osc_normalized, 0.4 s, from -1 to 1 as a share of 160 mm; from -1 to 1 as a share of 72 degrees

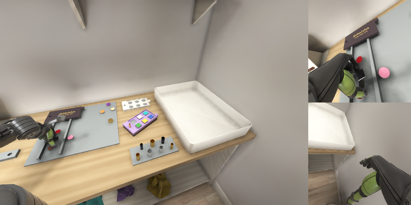R 377 -303 243, 0 0 -100, 100 0 0, 96, tips 15 -12 123, 21 106 124, 4 106 125, -13 107 122, -28 104 102. L 260 640 16, -1 0 -100, -53 -85 1, 23, tips 17 -20 107, 17 -73 108, 6 -43 74, -10 -40 66, -21 -39 59. Base. Camera 99 34 545, 73 31 -61, 39 -92 0

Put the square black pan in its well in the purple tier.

[0.000, 0.000, 0.000, 0.000, 0.000, 0.000, -1.00, 0.000, 0.000, 0.000, 0.000, 0.000, 0.000, 0.000, 0.000, 0.000, 0.000, 0.000, 0.000, 0.000, 0.000, 0.000, -0.006, 0.009, -0.048, 0.006, 0.003, -0.014, 0.53, 0.000, 0.000, 0.000, 0.000, 0.000, 0.000, 0.000, 0.000, 0.000, 0.000, 0.000, 0.000, 0.000, 0.000, 0.000, 0.000, 0.000, 0.000]
